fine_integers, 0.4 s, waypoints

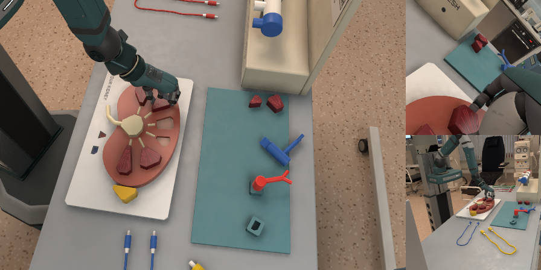R 516 144 902, 2 -3 -100, 95 31 1, 22, tips 14 20 124, 15 69 125, 7 45 63. Camera 779 -253 1664, -15 42 -90, 90 44 5
51619,14393,90167,18226,25190,-136,2209,1435,1965,12449,1493,6855,12545,651,4493,6271

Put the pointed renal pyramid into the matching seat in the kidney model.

51589,14327,91576,18222,25208,-135,3187,1420,1197,12461,1495,7726,12562,650,4444,6516
